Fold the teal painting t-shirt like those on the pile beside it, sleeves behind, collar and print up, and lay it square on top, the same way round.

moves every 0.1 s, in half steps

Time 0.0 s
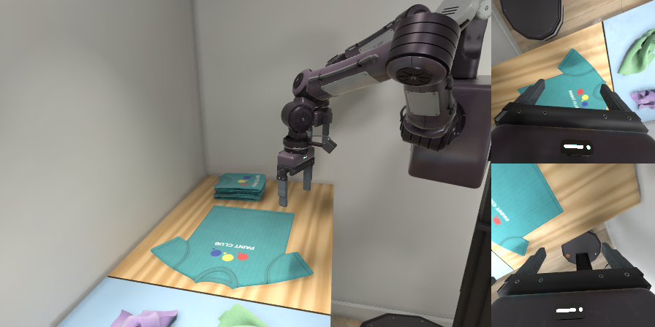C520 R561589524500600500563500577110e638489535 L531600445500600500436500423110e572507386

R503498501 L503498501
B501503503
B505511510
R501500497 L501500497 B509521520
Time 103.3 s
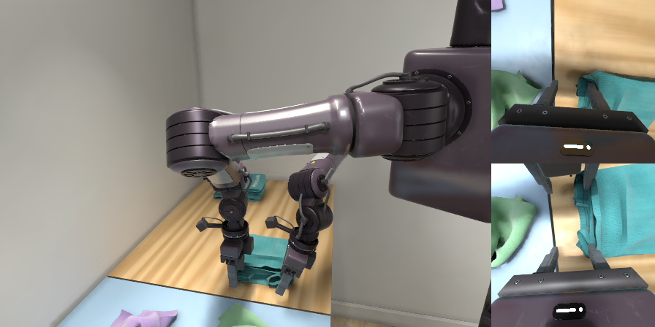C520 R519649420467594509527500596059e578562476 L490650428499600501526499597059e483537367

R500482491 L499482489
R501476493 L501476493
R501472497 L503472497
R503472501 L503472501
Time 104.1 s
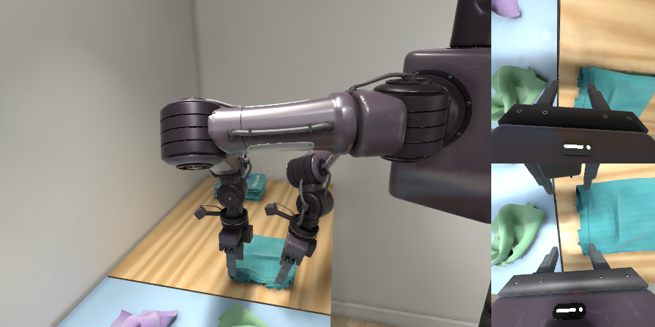C520 R519640419466594509527500596059e578560477 L490640427499600501526499597059e482533363

L503492503
R502496499
R502498499
hold
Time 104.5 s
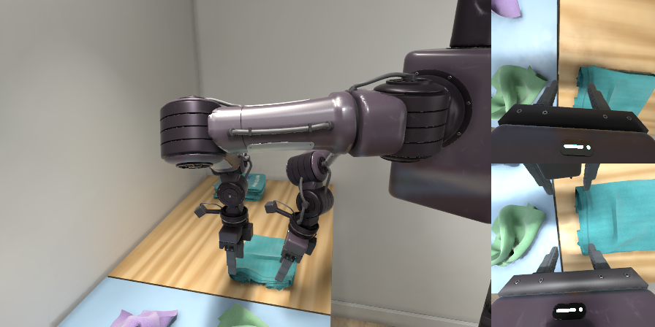C520 R519639419467594509527500596059e578560477 L490639427499600501526499597059e482533364

B501499500
B505492501
B512480502
B520467504
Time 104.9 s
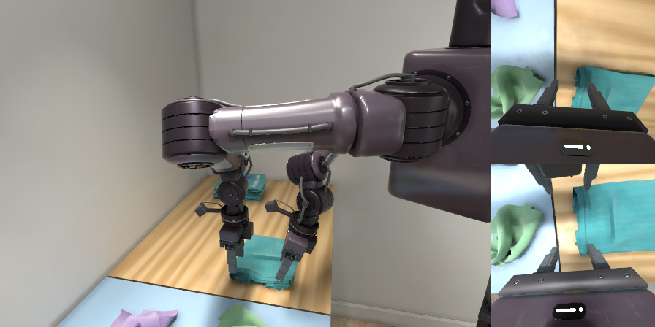C520 R520639422467594510526499596059e579560481 L491639430500600501526499597059e483533368

B526459504
B527456504
B525460504
B519469504
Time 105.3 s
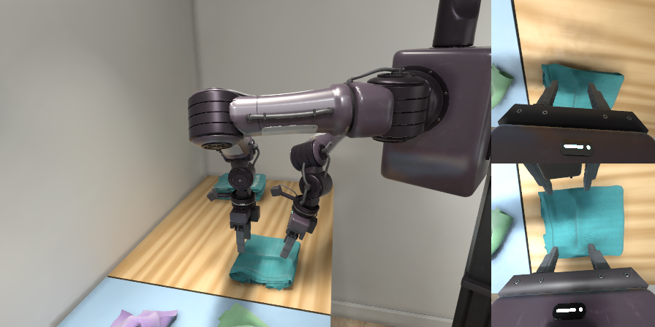C520 R525639445466594508525501597059e582560502 L496639453499600500524500597059e488533388

B511483502
B505494501
B509496502
B520491503
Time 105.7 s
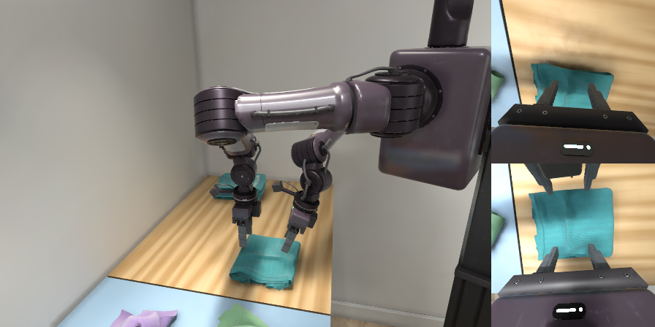C520 R525639449466594509524500597059e582560508 L496639456499600501524499597059e489533393

B530484504
B537480505
B539479505
B537480505
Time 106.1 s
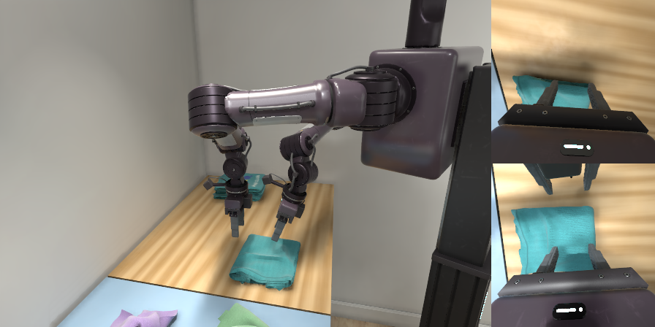C520 R519639466466594508523500597059e576560525 L490640473499600500522500597059e484533409

B529484504
B519490503
B508496502
hold
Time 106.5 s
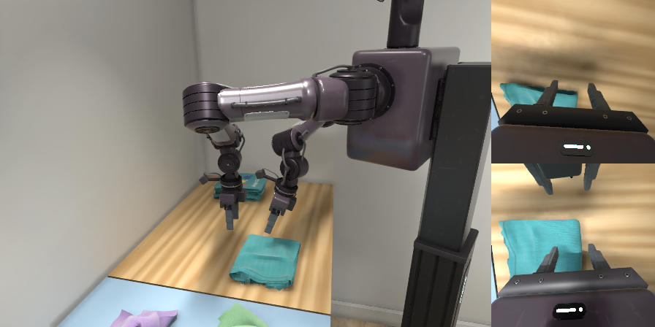C520 R515639474466594507522500598059e571560534 L486639481499600500521500598059e481533416

hold
hold
hold
hold
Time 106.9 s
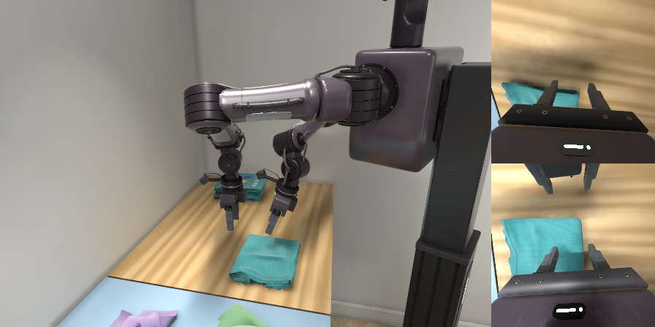C520 R515639473466594508522500598059e571560534 L486639480499600501521499598059e481533416

hold
hold
hold
hold
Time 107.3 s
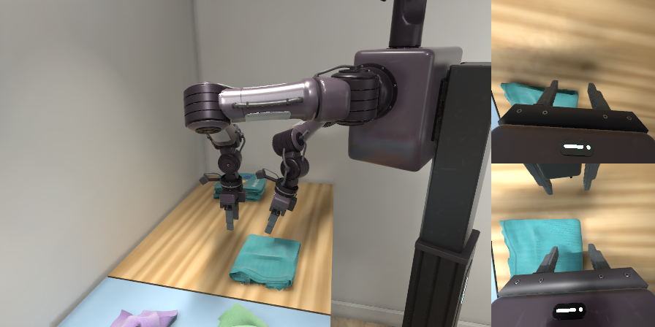C520 R515639474466594508522500598059e571560534 L486639480499600501521499598059e481533416

R509500500499500498484 L509498500499500498484
R513500500497500497500 L515498500497500497500
R522500499496500495500 L526500499496500495500
R528502498494500492500 L532500498495500494500
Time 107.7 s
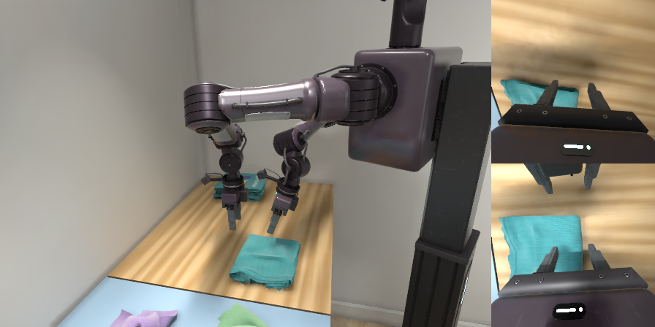C520 R518639473468595506522501598059e572560535 L489639480502600499521501598056e481533417

R531504497493502490500 L536502497494502492500
R531504495493502490500 L536504497493502490500
R529508496493500490500 L533506496491500491500
R527510496492500488500 L530506497491500491500
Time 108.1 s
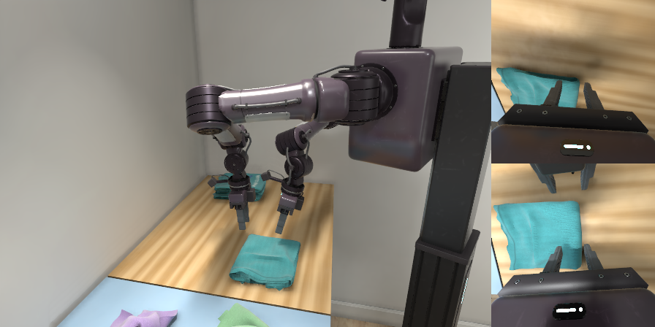C520 R524641472476597501523505597043e574562537 L496641479508599493522505597043e481535421

R523510498492500488500 L528508498493502490500
R522510499492500488500 L525508497493500490500
R519512498492500488500 L523510498491500491500
R517514499493500490500 L520512500491502491500
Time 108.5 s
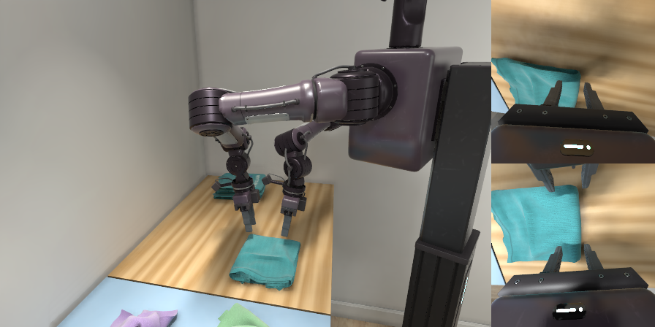C520 R528643472485599495524509597043e576564538 L501643479516598487523509597043e482537425

R515516500491500491500 L515514500493502490500
R513516499491502489500 L514516498493500490500
R508516498493502490500 L510516498493500490500
R506514499494500492500 L506514499494500492500
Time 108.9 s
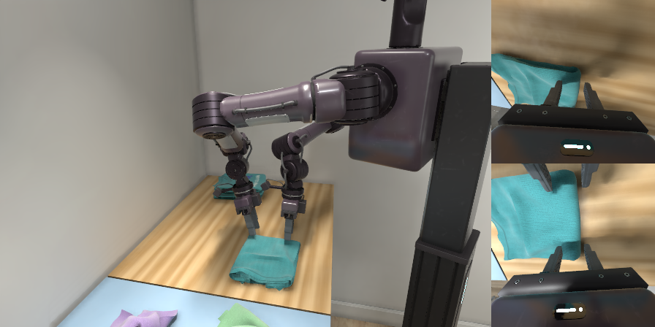C520 R530647472493599489525512596043e578567538 L504647479524595482525512596043e483540430

R504510500495500494500 L504510500496500495500
R503506501497500495500 L504506498497502497500
L502502499
L503500501500500500500
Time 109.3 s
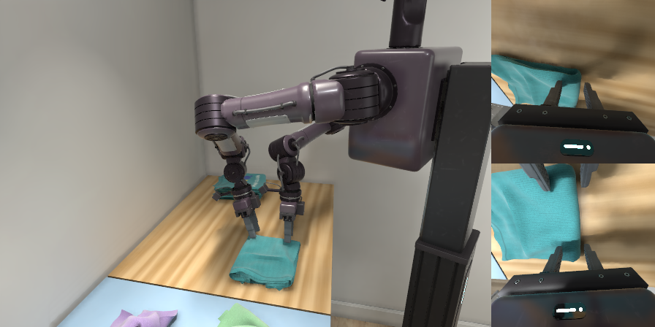C520 R531649472497599487526514596043e578567537 L504648479526594479526514596043e483541432

hold
hold
R502504499 L502504499
R502512499 L502510499
R503516501 L504514498
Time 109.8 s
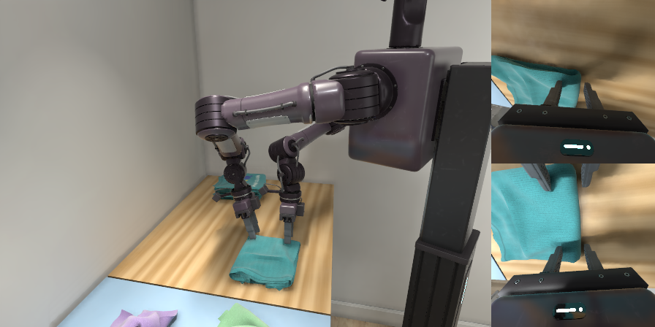C520 R531650472497599487526514596043e578568537 L504650479526594479526514596043e483542433

R503516501 L503514501
R504516500 L503514501
R504514500 L502514499
R503512501 L502512499
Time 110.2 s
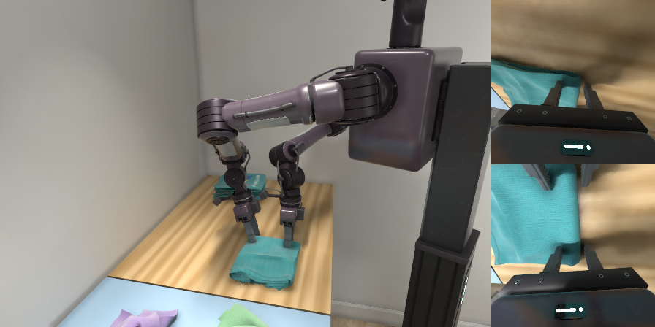C520 R531654472497599487526514596043e579569536 L504653479526594479526514596043e484544434

R502510499 L503510501
R502506499 L503508501
R503504501 L502504499
L502502499
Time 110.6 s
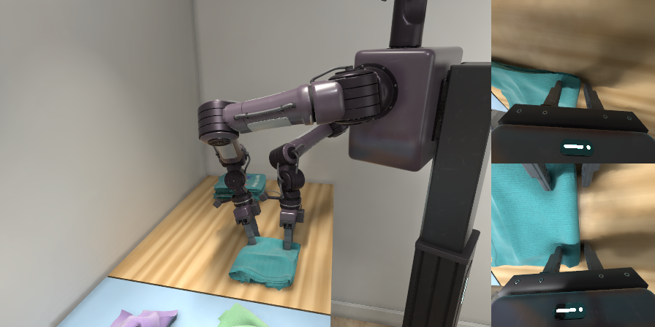C520 R531656472497599487526514596043e579570536 L504655479526594479526514596043e484545434

hold
hold
R503502501500500500495 L502502499500500500495
hold
hold
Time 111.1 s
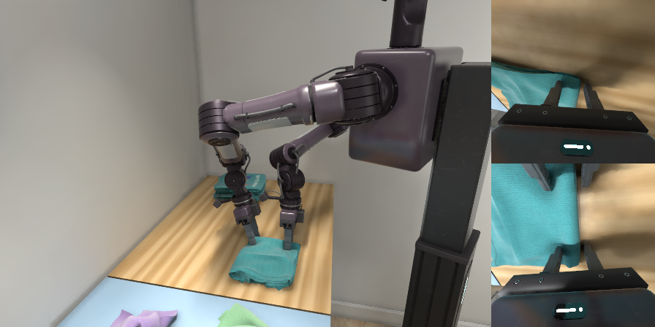C520 R531656472496599486526514596043e579570536 L504655479526594479526515595043e484545435

hold
hold
hold
R503502501502500499496 L503502501502500499496
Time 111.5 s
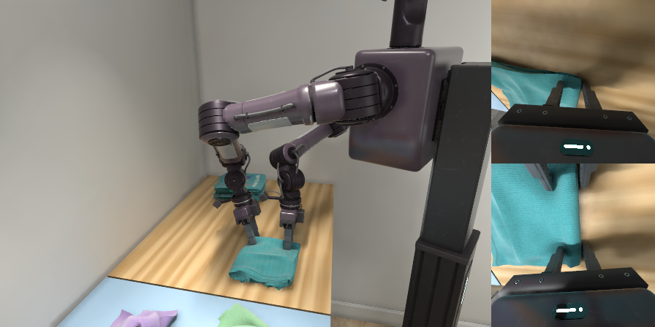C520 R531656471496599486526514596034e579570536 L504655478526594478526515595034e484545435

hold
R503502503
R503502503500500500495 L503502501501500502495
hold
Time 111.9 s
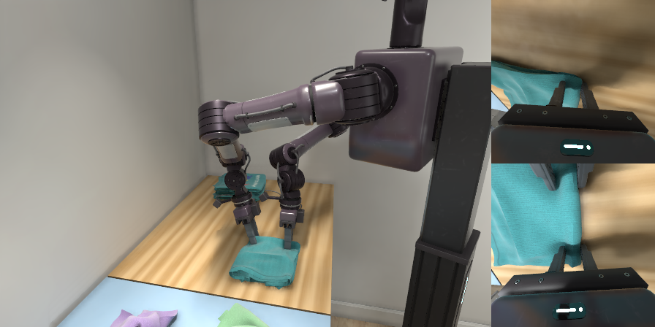C520 R531656471496599486525514596030e579570536 L504655478526594478526515595030e484545435

hold
R503502503502500499496 L503500501502500499495
hold
hold
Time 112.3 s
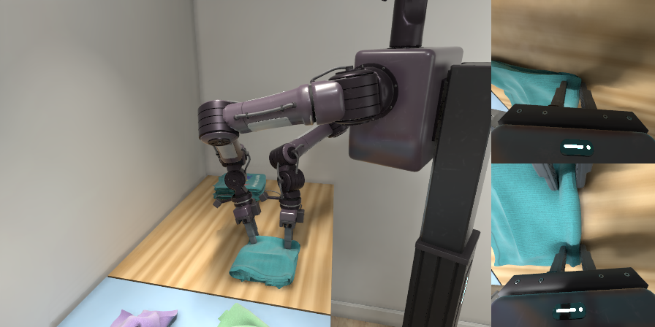C520 R531655471497599486525514596026e579570536 L504655478526594479526514595026e484545434

R503502503502500499495 L503502501502498499496
hold
L503502501500500500500
R503502503500500500496 L503502501500500500495
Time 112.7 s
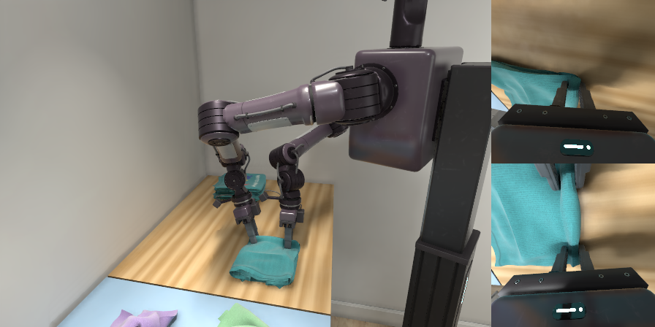C520 R530655471497599486525514596019e579570536 L504655479527594479526514596019e484545434

hold
hold
R503502503502500499495 L502502499501500502495
hold
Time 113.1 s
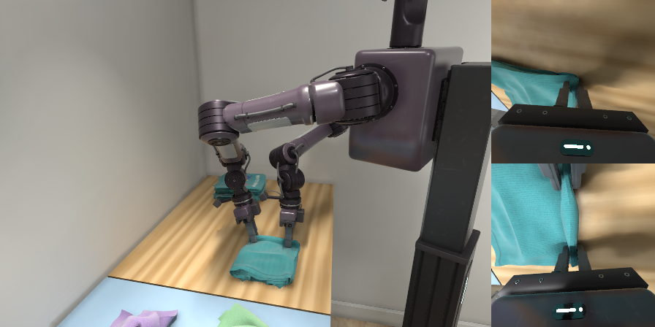C520 R531655471497599486525514596015e579570536 L504655479526594479526515596015e484545434

hold
R503502501500500500494 L503502501502500499494
hold
hold
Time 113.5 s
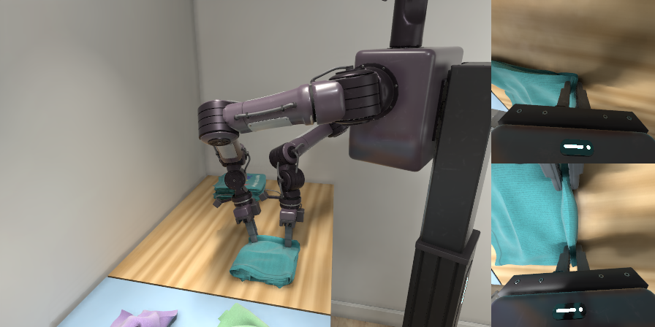C520 R531655472496599486525514596011e579570536 L504655479526594479526514596011e484545434

R504504500502500499494 L500502500500500500496
R504504500502500499494 L500502500500500500496
R504506500500500500500 L503504501
hold
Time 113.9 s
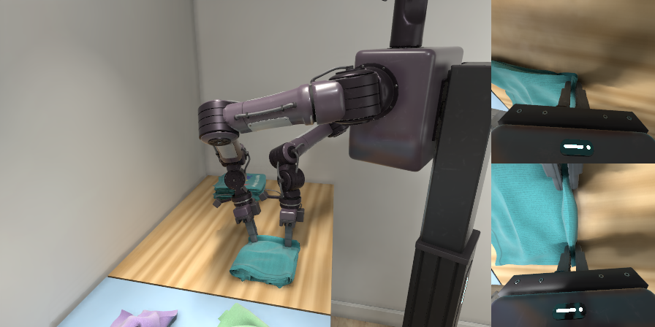C520 R531655471496599486525514596008e579570536 L504655479527594479526514596009e484545434

hold
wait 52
R504502500e496492500 L502500499e501494506
R504494500e496484500 L502492499e501486506
R503480501e499476498 L502478499e502478504
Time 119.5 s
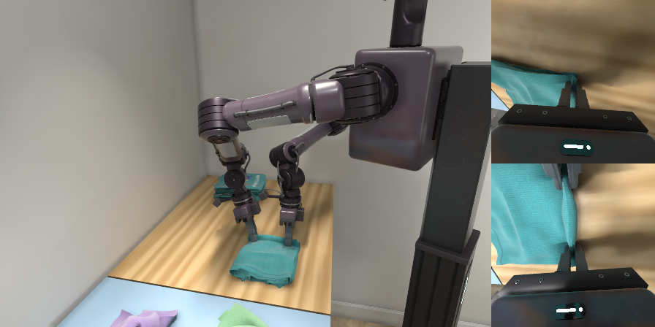C520 R531654471496599486526514596008e578568536 L504654479526594479526514596008e484543435

R503466501e499464498 L503464501e501466502
R504454500e498456501 L504452500e501458502
R506448499e498456501 L504446500e500454500
R504452500e500458500 L502452499e501458502
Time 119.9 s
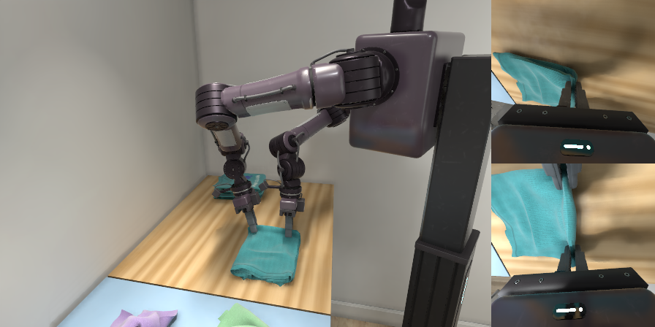C520 R531646472497599486526514596008e578559537 L504645479527594479526514596007e484534434

R502458499e499458498 L502460499e502462504
R502462499e499458498 L502460499e503462505
R503458501e500458500 L503456501e501458506
R503456501e500458500 L503456501e500458504
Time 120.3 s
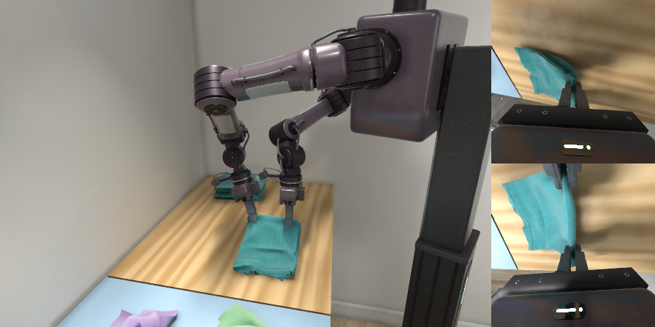C520 R531635472497599486526514596008e579550537 L504635479527594479526514596007e484525434

R503458501e499458498 L504458500e502462504
R504458498e499458498 L504458498e502460504
R504456498e499458498 L502456499e500458504
R503456501e498458501 L502456499e500460504
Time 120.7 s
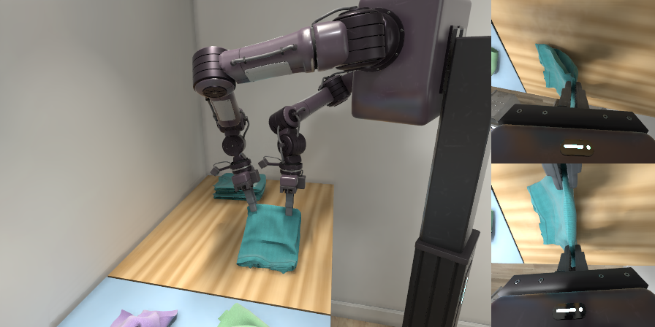C520 R531626471497599487525514596008e578541536 L504625479527594479526514596007e484515434

R503462501e500460500 L502462499e503464505
R504466500e501462497 L502466499e503464507
R504472500e500464496 L503472501e504468509
R503484501e498478496 L504484500e503482507
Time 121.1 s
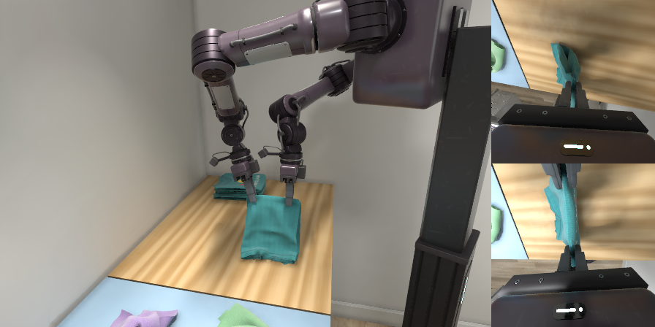C520 R531618472497599487526514596008e579532536 L504618479527594479526514596007e484507434

hold
hold
hold
hold
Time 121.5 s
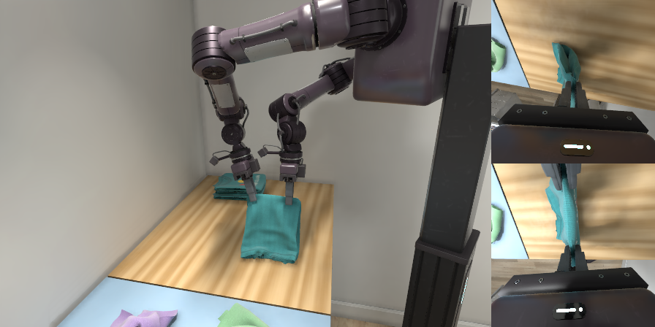C520 R531618472497599487525514596008e579531536 L504617479527594479526514596007e484506434

hold
hold
R504490500501500502500 L503488501
R503482501503500501500 L502480504501498502500
R502478504 L502478504503498501500
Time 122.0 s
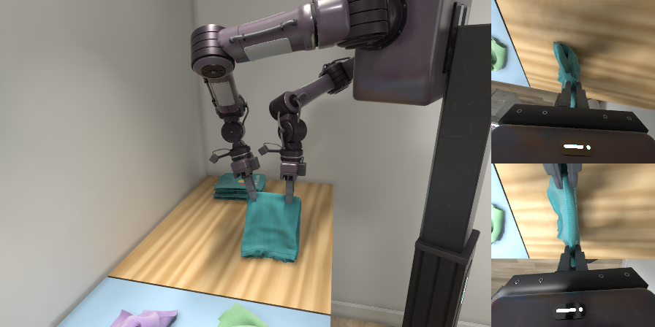C520 R531616472496599487526513596008e578531536 L504615479526594480525514596007e484505434

R503478505502498499500 L502478504
R502476508504498498500 L500474504504498498500
R501472511505498497500e483472501 L499472507505498497500
R500470513506496499500e476456505 L498470510505496497500
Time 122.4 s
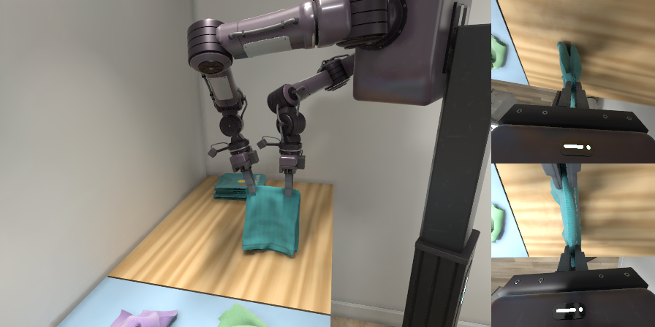C520 R530611474498599490524510596008e576527537 L503610480528595483524510596007e483503431

R499468516506494499500e476450505 L497468512506496499500
R498466519507494497500e477450502 L496466515508494498500
R497466523509494496500e475446498 L495466518508492498500
R496468530512492497500e478444499 L492466521510490498500
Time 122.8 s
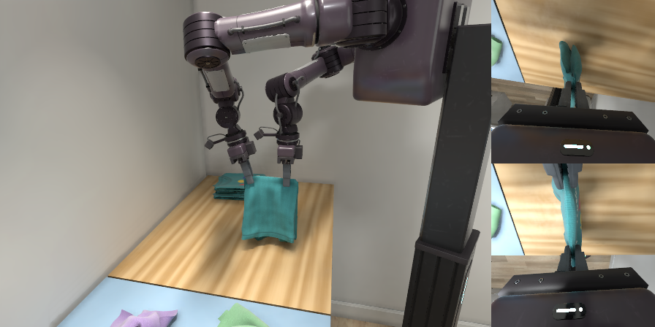C520 R529604478500600496520504598008e571516538 L502603484529595490520504598007e482500427

R493466536512488497500e479440497 L489466525512488497500
R489466543514484496500e479432492 L487466530514486496500
R485466549516482497500e479426488 L484466532516484497500
R484468551516482497500e486434489 L481470535516482497500
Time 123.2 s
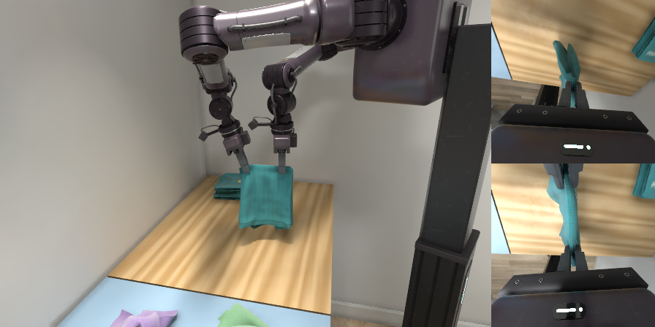C520 R526597487502600507509493599008e566501536 L498596490532595503509493599007e481498421

R482472552516482497500e489444485 L481474535516482497500
R480478553517482499500e488452484 L481476535517482499500
R480480553517480499500 L482480533515480500500
R478480552515480500500 L479482532515480500500
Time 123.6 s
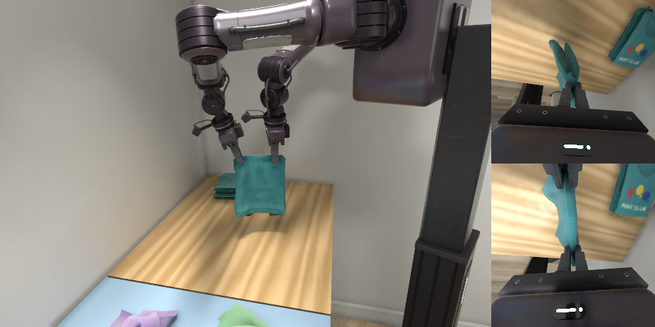C520 R521592499502598519495481598008e564490534 L493591498532593519494482598007e481498416

R477484550516480501500 L479484532516480501500
R475486551516480501500 L477484531516478501500
R473486552516478501500 L477484532516478501500
R473486552515478504500 L477488531515478504500
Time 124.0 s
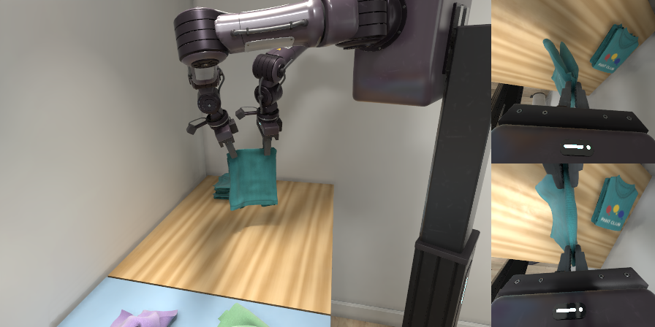C520 R516589509498596529481471594008e564486532 L488588504528590533481471594007e482499411

R473486552515478504500 L477488532515478504500
R471488553515478504500 L477488532515478504500
R470490554515478504500 L477490532515478504500
R470492554513478505500 L477492532515478504500e501506497
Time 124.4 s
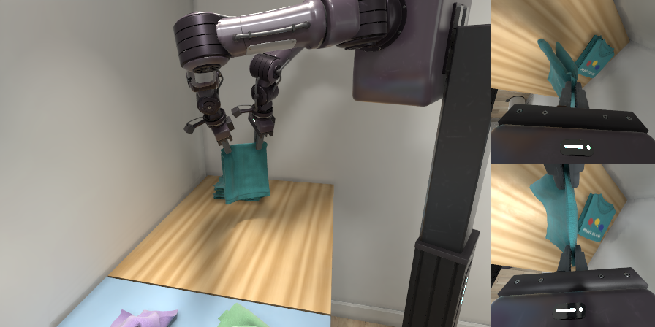C520 R507586522489591540465459584008e565484533 L482586512518586549465459584007e482502408

R471494551513478505500 L477492532513478505500
R471494551513478505500e508510518 L479494532511478506500
R471496553511478506500e512514525 L482496533511478506500
R471498553510480508500e511512524 L483496534512478508500
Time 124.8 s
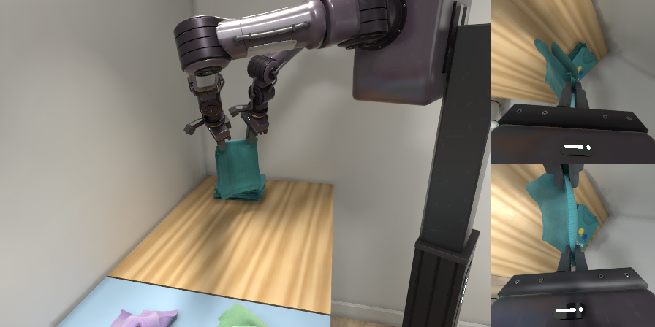C520 R500586534478586545453450573007e566484537 L477585520506581558453450573007e482503409

R471496551510480508500e514514526 L483498534512480508500
R471496551510478507500 L483496534512480508500
R471498551510478507500 L483498534510478507500
R469496552510478508500 L484496536508478507500
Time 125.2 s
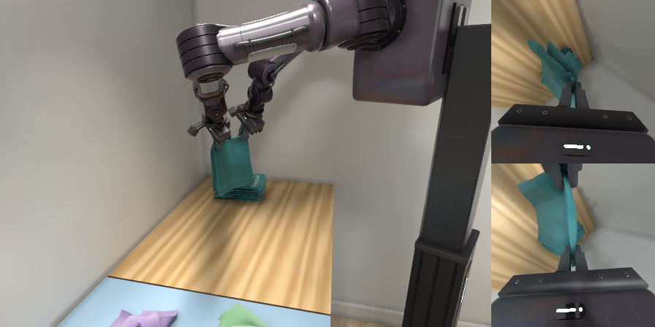C520 R493585546467582547445442561007e570485542 L472585527492576565445442561007e483506411

R469496552510478508500e519512527 L484496538509478509500
R471496551509478509500e522520534 L486498537509478509500
R472498550506478508500e524526537 L486498537508478507500
R471498551506478508500e526530537 L487496539508478507500
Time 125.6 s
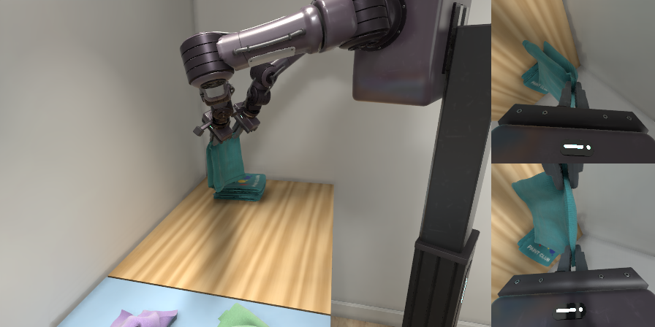C520 R485585557454576546440435547007e575488549 L468585536477571567440436547007e483510418

R471498553506478508500e525526530 L487496539508478507500
R472496550506480508500e523524522 L489498538506480508500
R472498550506480508500e521528521 L489498538506480508500
R472498550504480509500e520528519 L490498540504480509500
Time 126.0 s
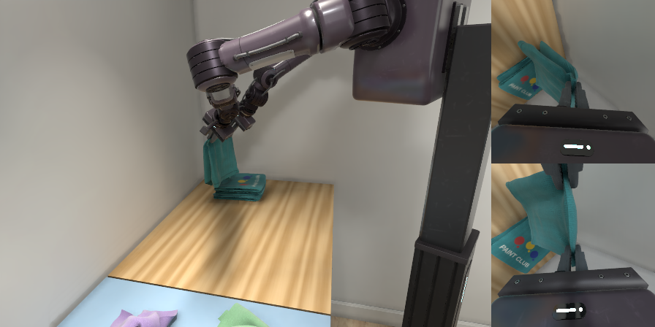C520 R478585569443571541437430534007e580493555 L465585545462566565437430534007e485513427

R475500551504480509500e517530514 L493500543504480509500
R476500548504480509500e510528507 L493498543503482507500
R477498546503482507500 L492498541503482507500
R482498541503484505500 L494500536503484507500
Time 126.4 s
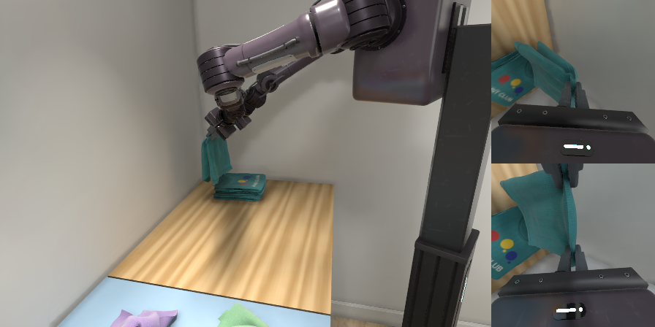C520 R473586579435567535437426524007e583498558 L463585554451562561437426525007e488517438

R482496537503484505500e500534496 L495498533503486505500
R485498534503486505500 L496498530503488505500
R488500532501488506500 L497498528503488505500
R488498527501490506500 L498500525502490504500
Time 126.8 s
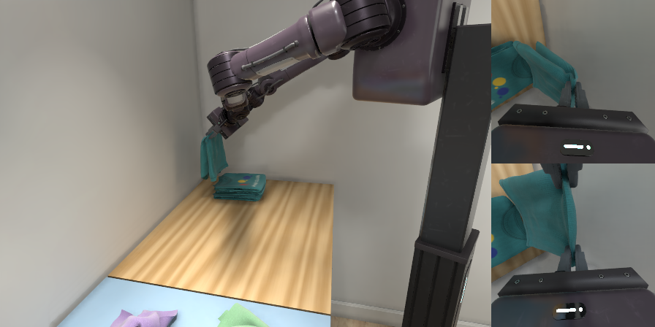C520 R468586589428564528438423516007e584503557 L461586562441559556438423516007e493519448

R491498524502492504500 L497498523502490504500
R493500519501492502500 L499498518502492504500
R496498515502494504500 L500498513501494502500
R498498510502496504500 L500498509501496502500
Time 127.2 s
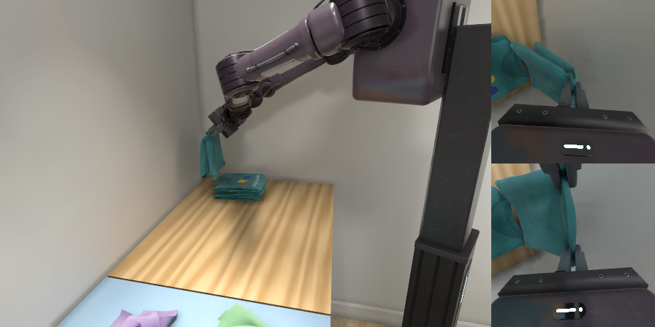C520 R465586594425562524439422512007e582507555 L460586567437557553439422511007e497520454

R499496507501496502500 L501498506501496502500
hold
hold
hold
